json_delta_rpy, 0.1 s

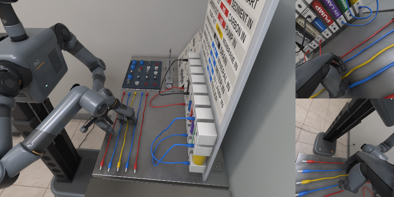R 419 -180 153, 43 3 -90, -73 61 -33, 30, tips 17 23 123, 26 70 124, 6 70 124, -15 70 121. L 456 -9 -1, -1 1 -100, -99 -11 1, 10, tips 17 -28 108, 26 -65 109, 6 -44 75, -13 -40 67. Base. Camera 664 -667 791, -10 74 -67, 99 11 -3

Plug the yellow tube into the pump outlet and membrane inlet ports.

{"left": {"grip": 0.05, "thumb": {"thumb_x": -0.3, "thumb_y": -5.1, "thumb_z": -0.2}, "index": {"index_x": -0.8, "index_y": 4.9, "index_z": -0.3}}}
